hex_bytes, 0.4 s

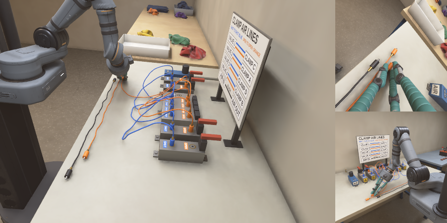R -191 519 1107, 1 71 70, 3 -70 71, 18. Base. Camera 1362, 5 54 84, 100 -10 0

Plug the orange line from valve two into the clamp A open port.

7E785078F812800803FFF800800800
